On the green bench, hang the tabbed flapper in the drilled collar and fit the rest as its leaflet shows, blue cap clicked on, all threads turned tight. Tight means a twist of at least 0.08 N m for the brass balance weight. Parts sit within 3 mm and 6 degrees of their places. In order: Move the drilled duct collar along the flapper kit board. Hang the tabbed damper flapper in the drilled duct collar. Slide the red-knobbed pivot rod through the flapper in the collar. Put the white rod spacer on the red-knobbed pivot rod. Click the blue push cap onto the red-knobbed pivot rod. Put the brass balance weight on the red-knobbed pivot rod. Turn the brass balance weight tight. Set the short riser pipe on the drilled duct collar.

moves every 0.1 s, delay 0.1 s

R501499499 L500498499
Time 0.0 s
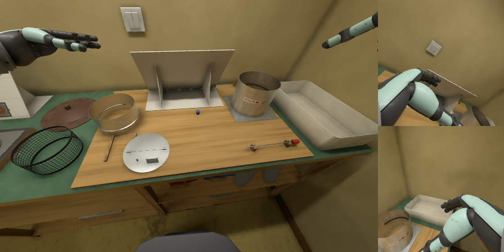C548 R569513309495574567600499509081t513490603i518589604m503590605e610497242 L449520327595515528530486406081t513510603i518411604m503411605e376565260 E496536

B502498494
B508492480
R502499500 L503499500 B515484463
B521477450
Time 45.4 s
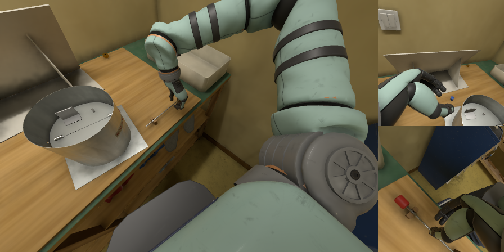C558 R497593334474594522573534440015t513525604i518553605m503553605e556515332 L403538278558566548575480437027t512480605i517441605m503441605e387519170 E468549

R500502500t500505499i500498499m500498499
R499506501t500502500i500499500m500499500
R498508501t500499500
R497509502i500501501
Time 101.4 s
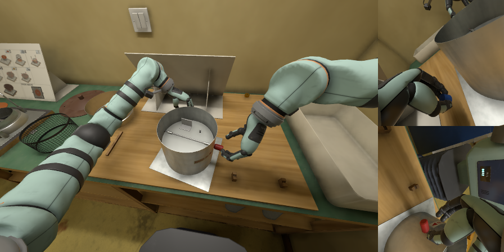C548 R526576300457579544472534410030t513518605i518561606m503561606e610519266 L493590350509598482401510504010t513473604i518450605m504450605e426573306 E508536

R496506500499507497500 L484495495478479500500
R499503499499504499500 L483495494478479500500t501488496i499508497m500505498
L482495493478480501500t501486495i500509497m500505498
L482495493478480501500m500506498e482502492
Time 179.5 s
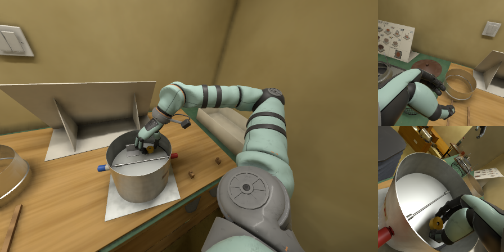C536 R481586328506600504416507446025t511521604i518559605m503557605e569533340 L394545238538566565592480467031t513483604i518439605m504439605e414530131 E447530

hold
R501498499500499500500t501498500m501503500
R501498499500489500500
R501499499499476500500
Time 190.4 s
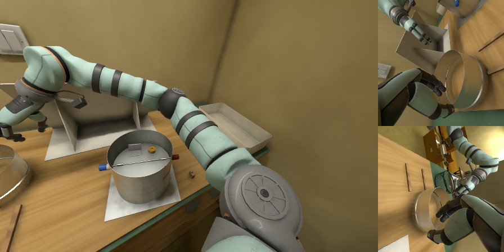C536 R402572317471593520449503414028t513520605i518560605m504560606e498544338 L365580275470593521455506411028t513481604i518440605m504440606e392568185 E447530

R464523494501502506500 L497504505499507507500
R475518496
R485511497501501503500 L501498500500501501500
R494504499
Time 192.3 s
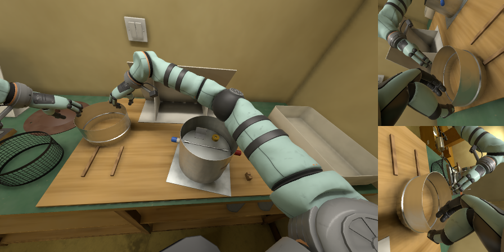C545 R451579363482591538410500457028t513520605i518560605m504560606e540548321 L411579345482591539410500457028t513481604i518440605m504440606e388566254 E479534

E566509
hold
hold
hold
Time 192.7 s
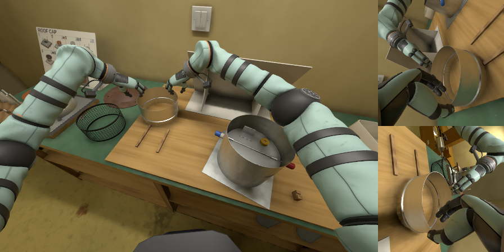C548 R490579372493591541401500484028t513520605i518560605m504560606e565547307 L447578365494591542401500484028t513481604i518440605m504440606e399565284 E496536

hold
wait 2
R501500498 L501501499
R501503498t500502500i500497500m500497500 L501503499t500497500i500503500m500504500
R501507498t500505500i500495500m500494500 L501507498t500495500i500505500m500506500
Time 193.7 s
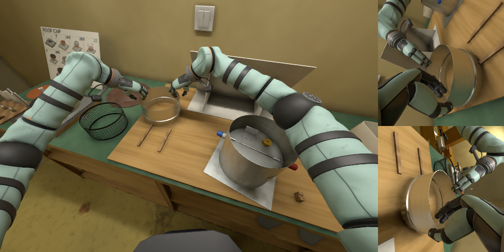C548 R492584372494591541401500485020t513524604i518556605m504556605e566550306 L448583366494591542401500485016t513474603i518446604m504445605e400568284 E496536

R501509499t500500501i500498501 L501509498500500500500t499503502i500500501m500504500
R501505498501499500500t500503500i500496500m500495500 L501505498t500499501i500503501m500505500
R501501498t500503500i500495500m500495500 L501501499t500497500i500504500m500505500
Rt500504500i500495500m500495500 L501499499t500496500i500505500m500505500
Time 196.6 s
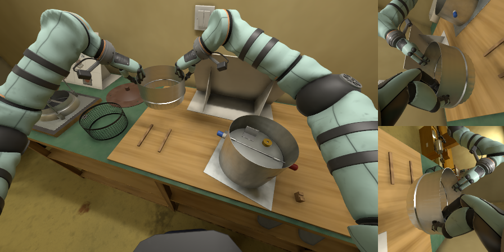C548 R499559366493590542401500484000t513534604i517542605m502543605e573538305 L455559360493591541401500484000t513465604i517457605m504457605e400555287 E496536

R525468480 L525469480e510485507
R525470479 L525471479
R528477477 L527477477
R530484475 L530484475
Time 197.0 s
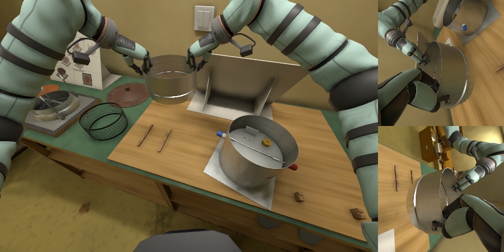C548 R511545357493590542401500484000t513534604i517542605m502543605e588531299 L467546350493591542401500484000t513465604i517457605m504457605e403546290 E496536

R532491473 L532490474
R534496472 L534495472
R535498472 L535498472
R535498471 L534498472t504465477
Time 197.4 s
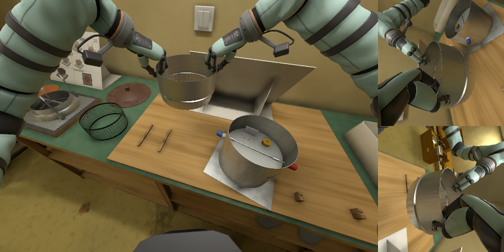C548 R524543347493590542401500484000t513534604i517541605m502543605e599531293 L480544340493591542401500484000t513466604i517457605m504457605e406543291 E496536

R534499471 L534498471
R534499472 L534498471
R534498472 L534498471
R534498471 L533497472
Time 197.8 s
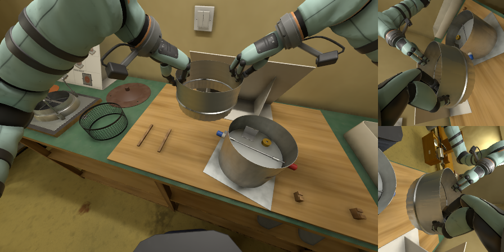C548 R539543335493590542401500484000t513534604i517541605m502543605e613531281 L495544328493591542401500484000t513466604i517457605m504457605e412539294 E496536

R534499471 L533498472e526492508
R534499471t505537476m502486492 L534498471
R534498472 L533498471
R533498472 L532498472
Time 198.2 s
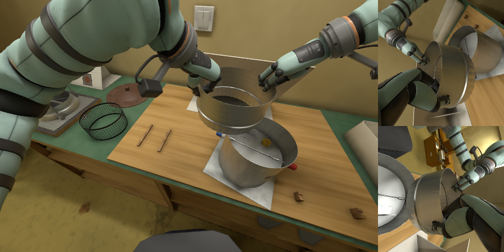C548 R555543321493590542401500484000t512534604i517541605m503543605e626528258 L511543315493591541401500484000t513466604i517457605m504457605e425532297 E496536

R532499472 L532498472
R530499473 L530499473
R525501477 L525502478
R520504481 L520504482
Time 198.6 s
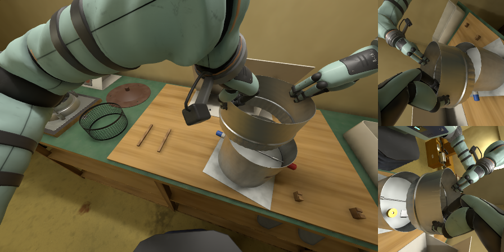C548 R567543312493590542401500484000t512534604i517541605m503543605e628522242 L523544305493591542401499484000t513466604i517457605m504457605e434527298 E496536

R514507487 L514506487
R509507491 L509506492
R505505494 L505505495
R503503496 L502502496
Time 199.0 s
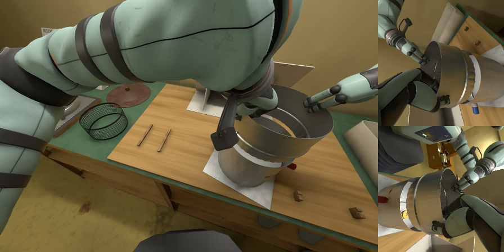C548 R574547307493590542401500484000t512534604i517541605m503543605e627516228 L530547300493591541401500484000t513466604i517458605m504457605e441526298 E496536

L500500497
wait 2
Li498523486m501514491
hold
R498498498 L498498498
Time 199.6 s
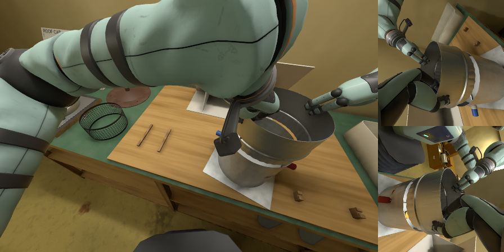C548 R574548306493591542401500484000t512534604i517541605m503543605e627516228 L530548300493591541401500484000t513466604i517457605m504457605e442526298 E496536

R497498498 L497498498
hold
L498498499
Le502504501
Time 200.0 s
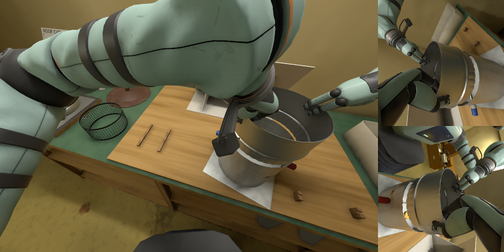C548 R573548306493591542401500484000t512534604i517541605m503543605e627516228 L529548300493591541401500485000t512466604i517457605m503457605e441526298 E496536

hold
hold
R499499499
R499500499 L498500499
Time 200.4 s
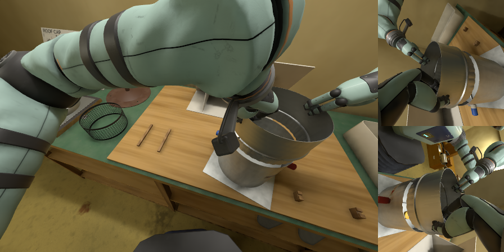C548 R573548306493591542401500484000t512534604i517542605m503543605e627516228 L529548300493591541401500485000t512466604i517457605m503457605e441527298 E496536

R499501499 L498502499501500501500
R499502499 L499503499
R499503499 L499503499
R499504499 L499504499
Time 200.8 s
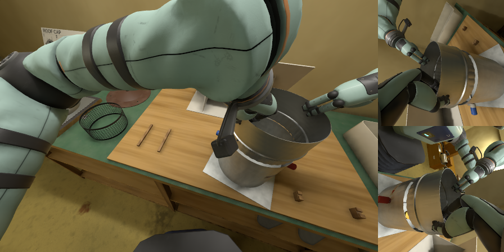C548 R573549306493591542401500484000t512534604i517542605m503543605e627516228 L529549300493590542401499485000t512466604i517457605m503457605e442527299 E496536

R499505498 L498505499
R499505498 L498505498
R499506498 L499506498
R500507498 L499507499
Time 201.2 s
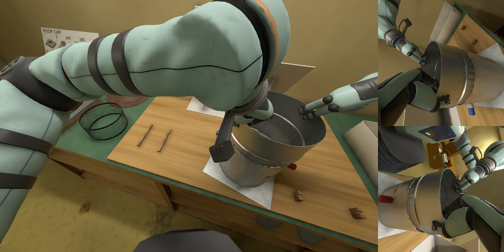C548 R573552306493591542401500484000t513534604i517542605m503543605e626516228 L529552300493590542401499485000t512466604i517457605m503457605e441529299 E496536

R499507499 L499507499
R499507499 L499507498m502515490
R499506498 L498507498
R499504498 L498505499
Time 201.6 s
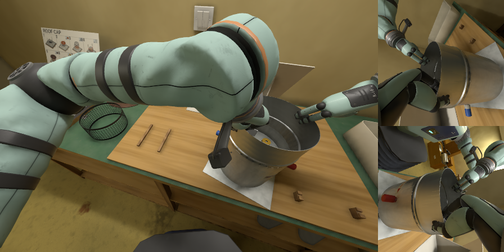C548 R573556306493591542401500484000t512534604i517542605m503543605e626516227 L529556300493591542401499485000t512466604i517457605m503457605e441532300 E496536

R499502499 L499503499
R499501499
hold
hold
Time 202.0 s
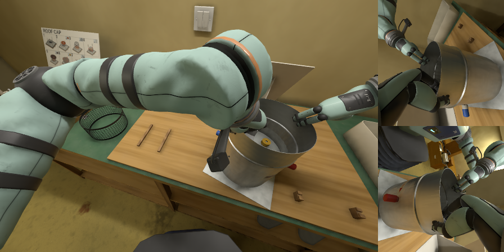C548 R573558307493591542401500484000t512534604i517542605m503543605e627516227 L529558300493590542401499485000t512466604i517457605m503457605e441533300 E496536

Rt502523489i499485493m501492496 L499500499t502479490i499513494m501509495
Rt500502500i500499500m500499500 Lt500498500i500501500m500501500
Rt500499500i500501500m500501500 Lt500501500i500499500m500499500
Rt500499500i500501500m499501500 Lt500501500i501499500m500498500
Rt500499499i500504500m500502499 Lt500501499i500498499m500498499
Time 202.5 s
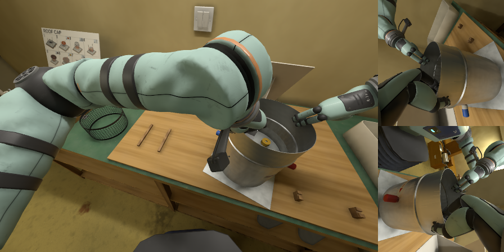C548 R573558307493591542401500484000t512531604i517543606m504544606e627516228 L529558300493590542401499485000t512468604i517455605m503455605e441533300 E496536

Rt500498499i500503499m500503499 Lt500502500i500498500m500497500
Rt501493500i500512500m500509500 Lt501508500i500491500m500491500
Rt501487500i501517499m500513500 Lt501513500i500487500m500487500
Rt501491500i501513499 Lt501510500m501490500
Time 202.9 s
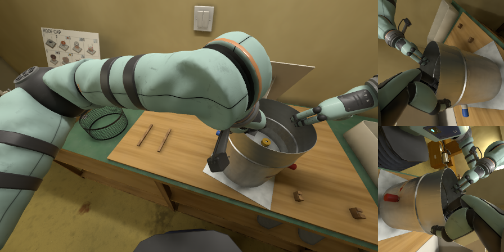C548 R573558306493591542401500484010t512527604i517549605m504550605e626516227 L529558300492590542401499485010t512472604i517450605m503449605e441533300 E496536

Rt500495500i500506500
Ri500501500
hold
hold
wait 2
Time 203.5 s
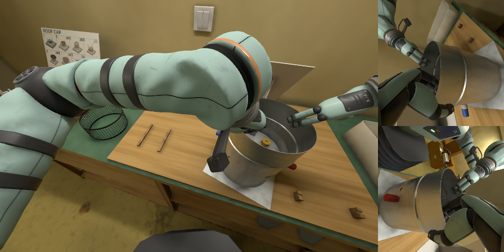C548 R573558306493591542401500484026t513520604i518558605m504558605e626516227 L529558300492590542401499485026t513480604i517441605m504442605e441533300 E496536

hold
L499497499
R499497499
R500493499 L499494498
R499488499 L499489498
R499483497 L498483497
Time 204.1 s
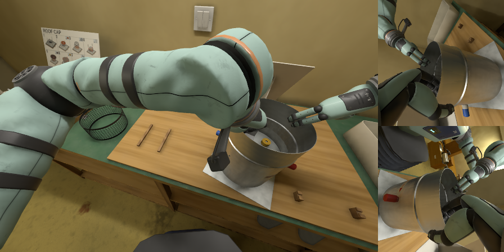C548 R573557307493591542401500484026t513520604i518558605m504558605e626516227 L529557300493590542401499485026t513480604i517441605m504442605e441532300 E496536

R500479495 L497478495
R502477492e501501496 L495477488e500486497
R504479488 L493479478
R506481483 L491481470
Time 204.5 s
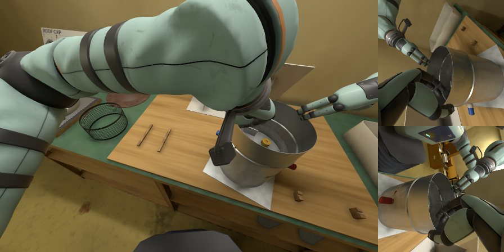C548 R574548304493591542401500484026t512520604i518558605m504558605e626515224 L528548296493590542401499485026t513480604i517441605m504442605e441524298 E496536

R507483480 L489483464
R508484478 L490488470
R509485477500500500500 L495494485
R507488482
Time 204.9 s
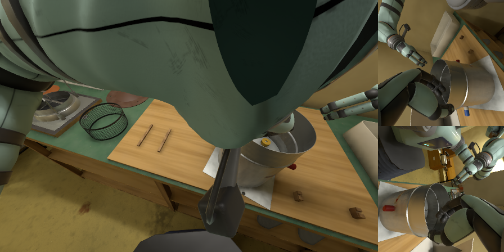C548 R578542297493590542401500484026t512520604i518558605m504558605e624514217 L525543285493590543401499485026t513480604i517441605m504442605e439516295 E496536

R503494492
R500498498
R499499499500500500500
hold
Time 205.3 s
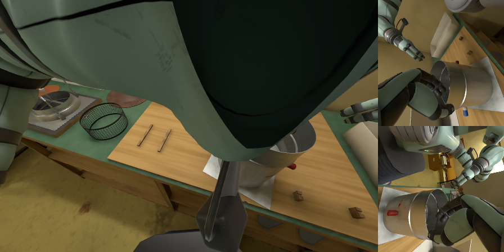C548 R580539293493590542401500484026t512520604i518558605m504558605e622513212 L524543284492590542401499485026t513480604i517441605m504442605e440515295 E496536

hold
hold
L499499498
hold
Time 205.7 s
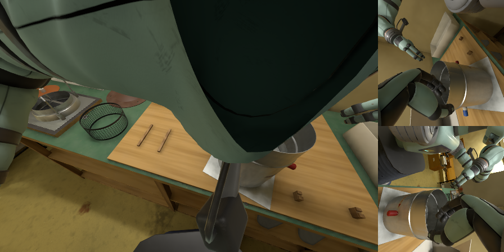C548 R580539293493590542401500484026t512520604i518558605m504558605e622513212 L524543284492590542401499485026t513480604i517441605m504442605e440515295 E496536

hold
hold
R500498498 L494498502
R502498497 L488498506
R505497495 L478499511
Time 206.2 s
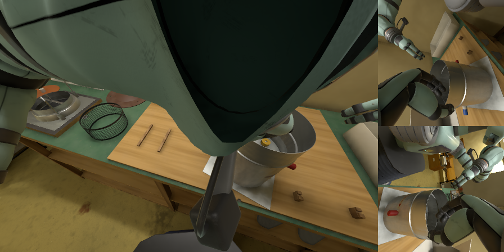C548 R580539292493590542401500484026t512520604i518558605m504558605e622513211 L522543286493590542401499485026t513480604i517441605m504442605e437516295 E496536

R508497492 L469499516e468518503
R509497491 L461499519
R510497491 L455499521
R511497490 L450499519
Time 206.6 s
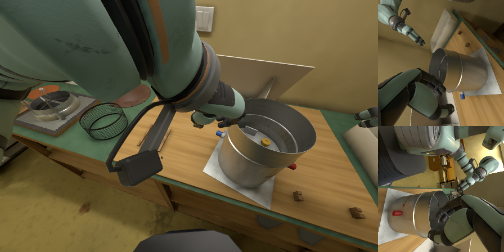C548 R584538290493590542401500484026t512520604i518558605m504558605e621513208 L509543293493590542401500485026t513480604i517441605m504442605e425522295 E496536

R512496490e501506494 L448498517e450522485
R511497490e504510496 L446498516e451523481
R511497490e502508495 L446499515e453522476
R511497490e502507496 L450499514e459519474
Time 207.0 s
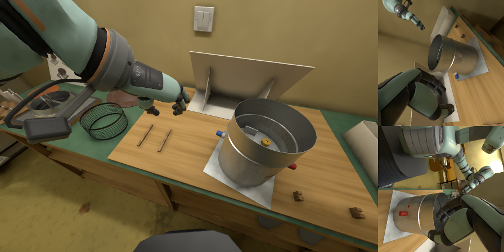C548 R590538286493590543401500484026t512520604i518558605m504558605e621515204 L487543301493590542401500485026t513480604i517441605m504442605e403531289 E496536

R511497490e503508497 L455499512e467516475
R512497491e502506497 L467499509
R512497491e501506497 L480499505
R511497491e502507497 L491499502
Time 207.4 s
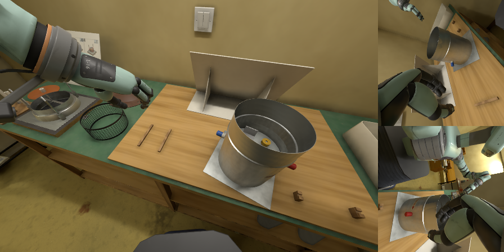C548 R595537282493590543401500484026t512520604i518558605m504558605e622519202 L470543306493590542401500485026t513480604i517441605m504442605e389539279 E496536

R510498492e502506498
R507498494e501503499
R504498496
L499498499
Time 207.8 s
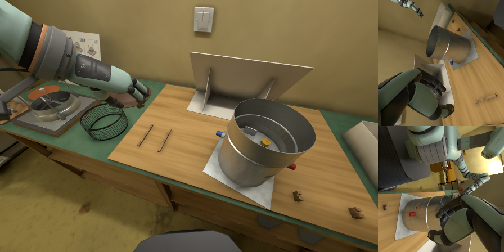C548 R599537279493590542401500484026t512520604i518558605m504558605e621521200 L469543307492590542401499485026t513480604i517441605m504442605e387539278 E496536

hold
hold
hold
hold
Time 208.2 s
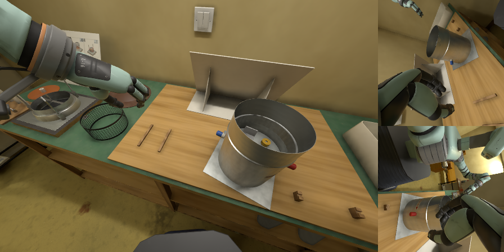C548 R599537279493590542401500484026t512520604i518558605m504558605e622521200 L469543307492590542401499485026t513480604i517441605m504442605e387539278 E496536

hold
L500499499
hold
hold
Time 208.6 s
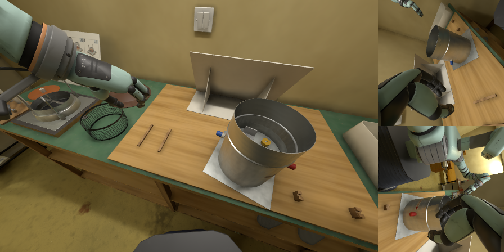C548 R599537279493590542401500484026t512520604i518558605m504558605e622521200 L469543307492590542401499485026t513480604i517441605m504442605e387539278 E496536

hold
hold
hold
hold
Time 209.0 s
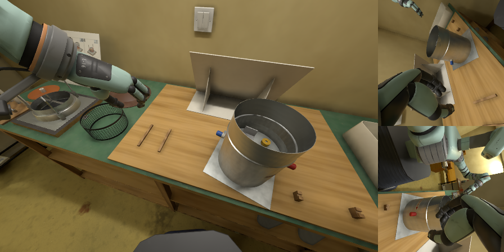C548 R599537279493590542401500484026t512520604i518558605m504558605e622521200 L469543307492590542401499485026t513480604i517441605m504442605e387539278 E496536

done
